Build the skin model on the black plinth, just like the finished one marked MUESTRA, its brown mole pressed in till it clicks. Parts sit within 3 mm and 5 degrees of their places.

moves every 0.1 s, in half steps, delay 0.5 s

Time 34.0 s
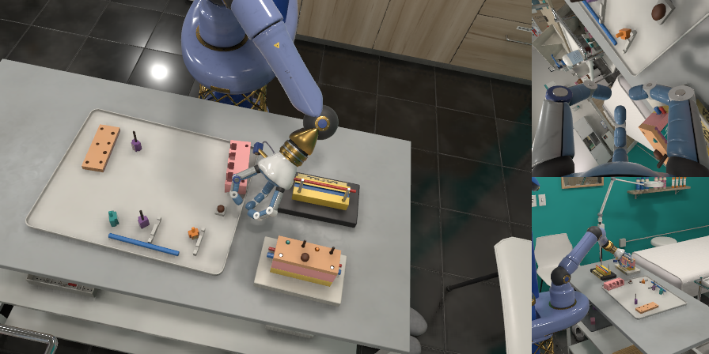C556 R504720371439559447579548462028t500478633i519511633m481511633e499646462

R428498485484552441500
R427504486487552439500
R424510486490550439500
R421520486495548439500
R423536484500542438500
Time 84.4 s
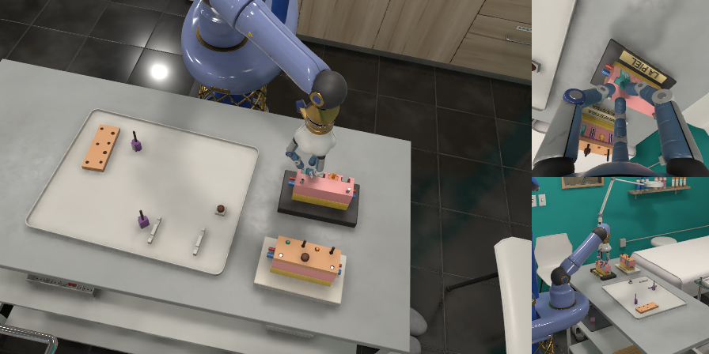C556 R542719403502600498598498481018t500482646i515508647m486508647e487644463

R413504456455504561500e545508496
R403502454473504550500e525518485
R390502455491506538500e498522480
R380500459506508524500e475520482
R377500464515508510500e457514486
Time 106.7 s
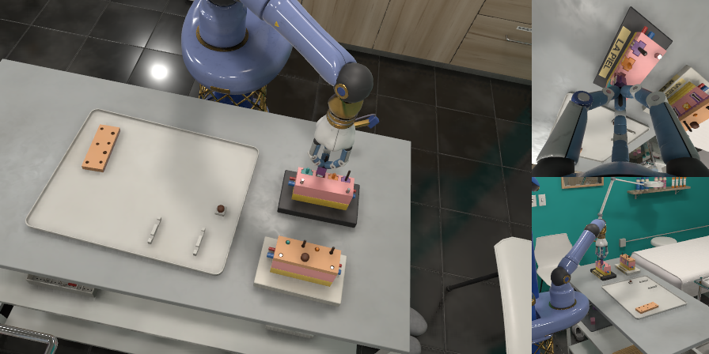C556 R552714403499600498482498402002t500491646i508505646m493504646e501642465

R500502500501486499500
R500504500
R500504500
R500504500
Ri493494495m507497496
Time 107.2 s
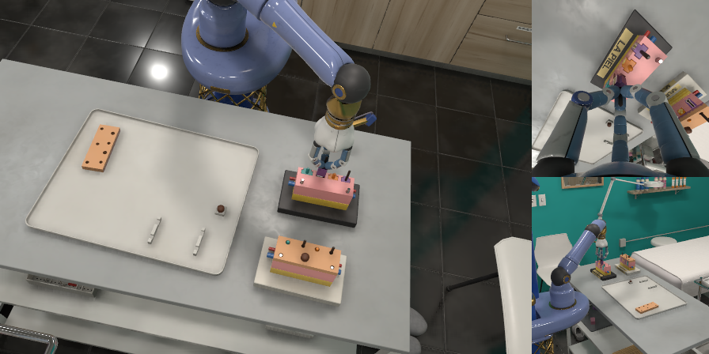C556 R552715403501600498492498400002t500491646i508505646m493504646e500642465

R500504500
R499504501
R499506501
R500508500
R500510500
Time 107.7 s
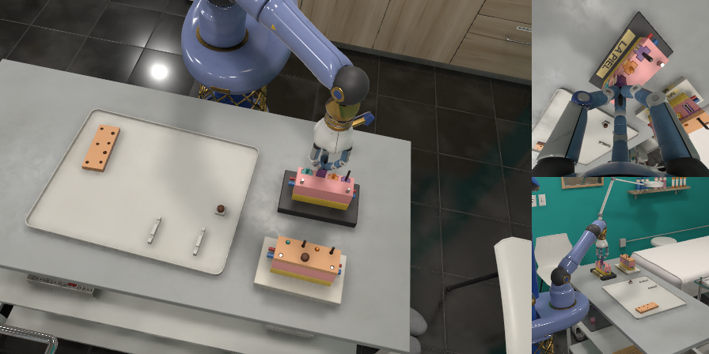C556 R552716403501600499496499400002t500491646i508505646m493504646e499643465

R500510500
R500510500
R500512500
R500512500
R500510500e492506494
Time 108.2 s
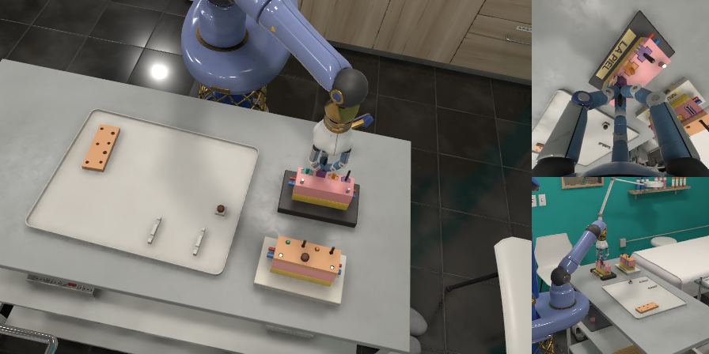C556 R552718403501600499496499400001t500491646i508504646m493504646e499643464

R500510500e492506494
R500512500e494506497
R499512499e499504499
R499510499
Ri493495496m506496497
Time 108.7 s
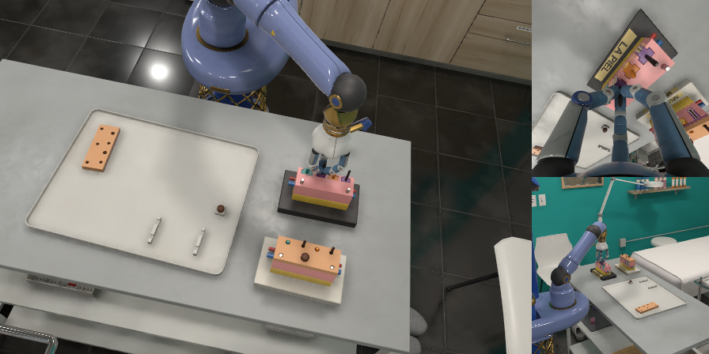C556 R552721403501600498496498400001t500491646i508504646m493504646e499644464

hold
hold
hold
hold
hold
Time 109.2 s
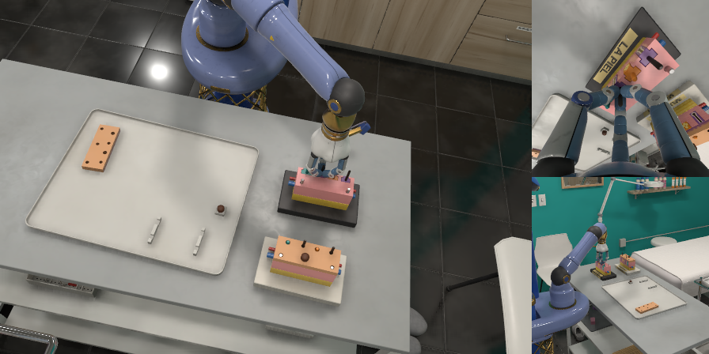C556 R552724402501600499496499400001t500491646i508504646m493504646e498645463

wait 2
Rt500504498i495497498m504498498
Rt500501499i499499499m501499499
Rt500499500i501500500m499500500
Rt500498500i501501500m499501500
Rt500498500i502501500m498501500
Rt500497500i502501500m498502500
Rt500496500i504502500m495503500
hold
Ri503502500m496502500
hold
R499494501
R499478501
R496462501t500495500i503502500m496502500
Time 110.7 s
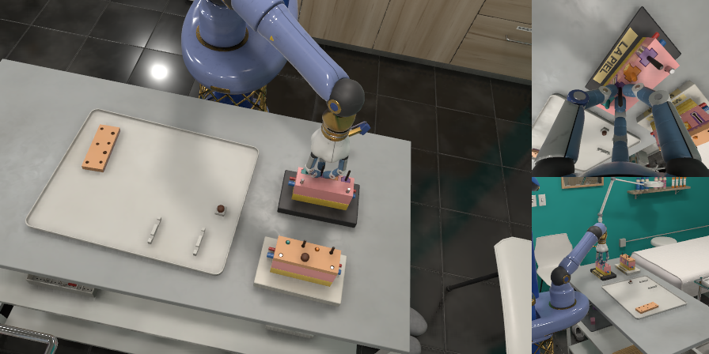C556 R552724402501600498496499400011t500486646i512506646m489506646e498645462

R482452498t500490500i508505500m492505500
R459456494494498503500t500485500i513508500m487508500
R427472492483494511500t500483500i515509500m485509500
R400490489472488523500t500482500i517510500m483510500
R384498487465482538500t500482500i517510500m483510500
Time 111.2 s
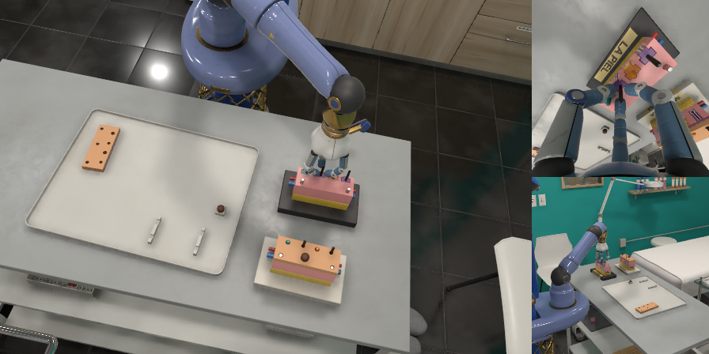C556 R552721402501600498496498400016t500485646i514508646m486508646e498644463

R382500487461478549500t500483500i516509500m484509500e488446555
R383500488467472558500t500489500
R384502490475470564500
R386504494483470570500
R385502500496472569500
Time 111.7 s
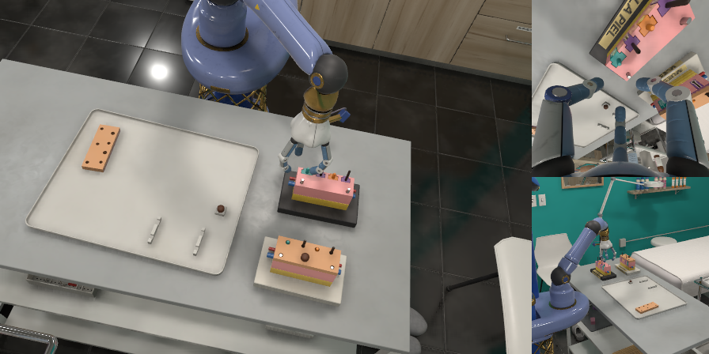C556 R534714400490598484503484401059t500462646i532518647m468518646e492634470

R382500505513474561500
R379500511528478551500
R376500519540480540500e465496503
R377500526546480531500e456494508
R378500534550480525500
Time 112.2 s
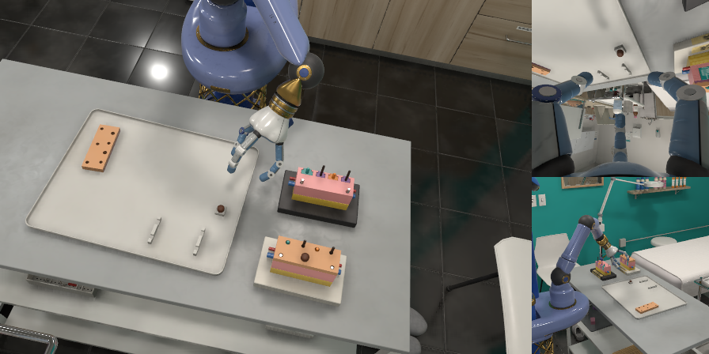C556 R502714398450574455541475412088t500448646i545526647m455526646e492625481

R382500541553480516500
R385498547557478499500
R388498549559476481500
R389500551555472465500
R391506550550468454500
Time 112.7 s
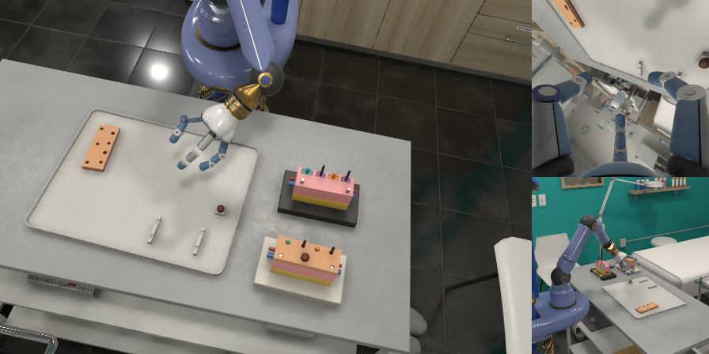C556 R470714403433565464561521424088t500448646i545526647m455526646e486623483

R389514551542466445500e397512539
R391528550531470442500e383532529
R402548544518476443500
R422562537509482451500
R450568525504488466500
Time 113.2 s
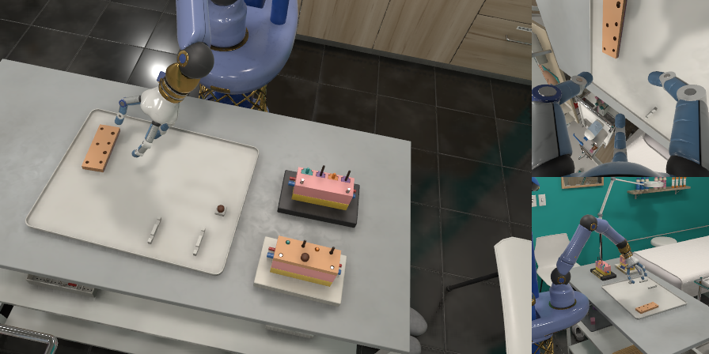C556 R440714417449585487580542458088t500448646i545526647m455526646e472618493

R474566513502492482500
R491554505500496492500
R499538501
R501518501
hold
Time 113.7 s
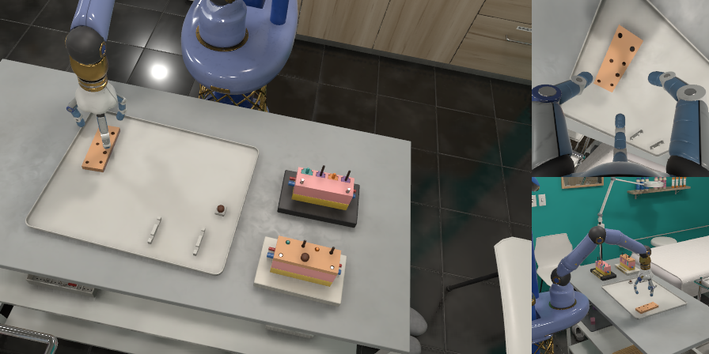C556 R417726429496600499599504483088t500448646i545526647m455526646e444627500

hold
hold
R501508499t500501500i499500500m501500500
R500518497t500505500i494497500m506497500
R499528499t500502500i498499500m502499500
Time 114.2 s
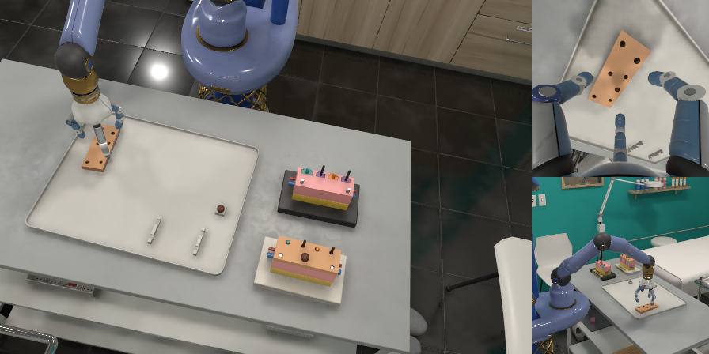C556 R415737430502600499599498486088t500448646i545526647m455526646e435634499

R500532500500502503500t500503500i496497500m504498500
R501530501t500499500i501501500m499501500
R500526500
R500520500
R500514500
R500508500
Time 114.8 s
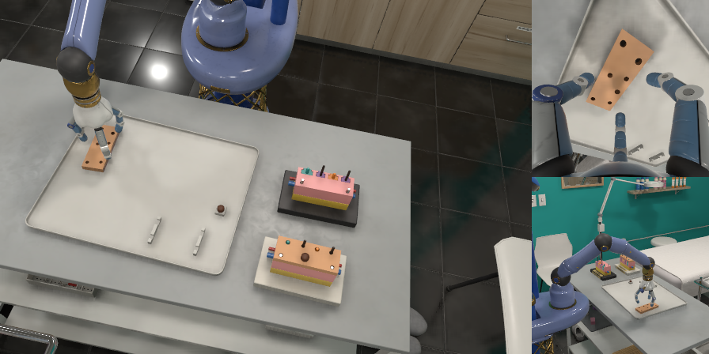C556 R415740430502600499599498486081t500451646i542524647m458524646e435636498

hold
hold
Rt500503500i498498500m502498500
Rt500508500i493495500m507496500
Rt500512500i490494500m510494500
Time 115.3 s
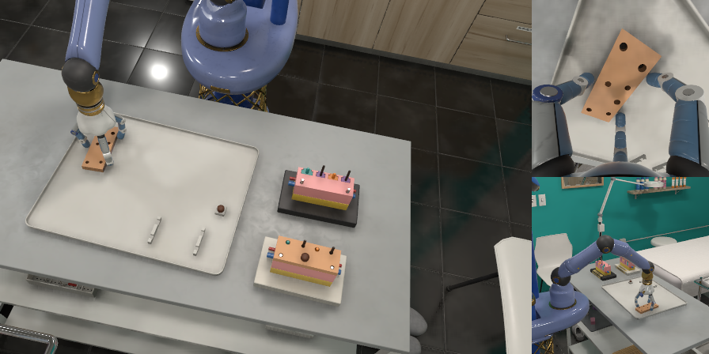C556 R415746430501600499599499485083t500450646i543525647m457525646e434638495

Rt500512500i490494500m510494500
Rt500498500i501500500m510494500
Rm510493500
Rm510492500
Rt500507499i495497499m500498499
Rt500512498i490494498m500497498
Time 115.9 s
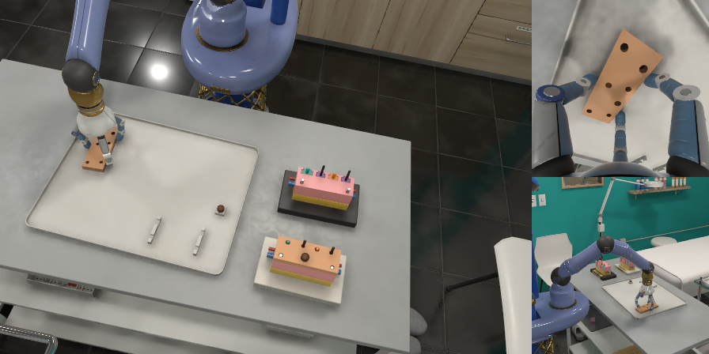C556 R415747430500600499599499485073t500455647i538522647m462522647e434638495

Rt500516497i486492497m503495497
Rt500513498i490492498m506493497
Ri494491499
Rt500511498i498491499m505492498
Ri499490499
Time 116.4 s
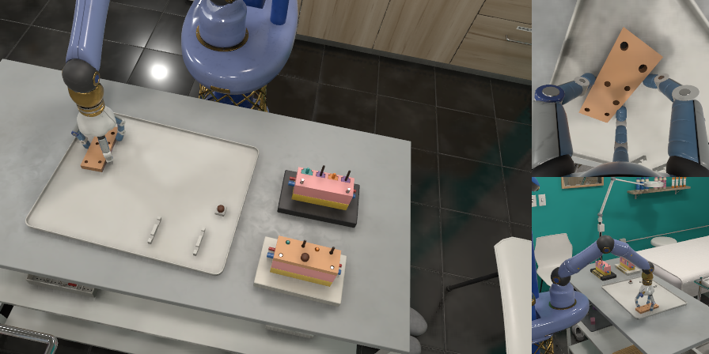C556 R415747430500600499599499485068t500452647i538522647m471519647e434638495

hold
R500496500m503492498
R500482500
R500462500i498491499m501492499
R504442502500498500500
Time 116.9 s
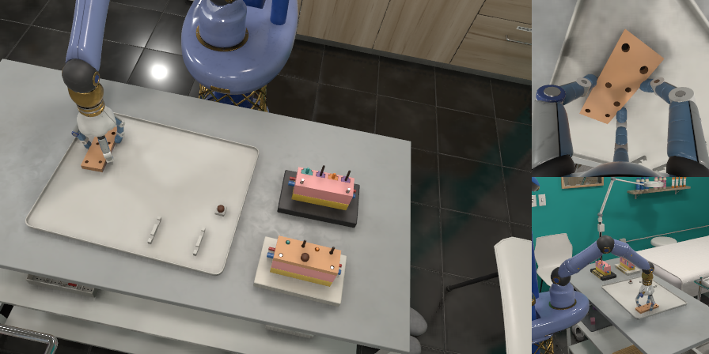C556 R415747430501600499599499485062t500455646i531521646m471519646e434638495

R510424499500496500500
R524410497500492500500
R541402494500486500500i499491499m500491499
R567406490501478499500
R587418485501472499500
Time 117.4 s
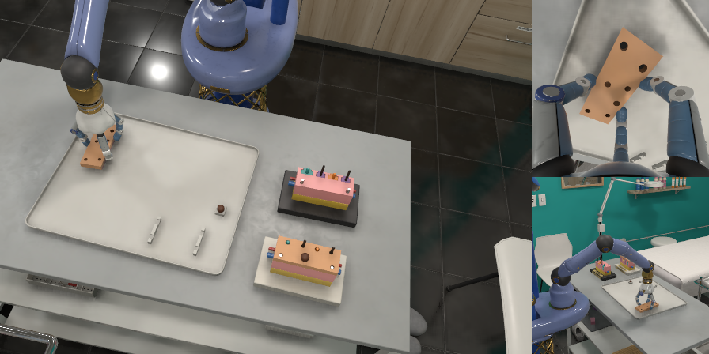C556 R415743430500600499599499485062t500454646i532520646m472519645e435637496

R605436481500464500500e538472506
R615452480500458500500
R621468481501456499500
R624480478501454499500
R625490479501454499500
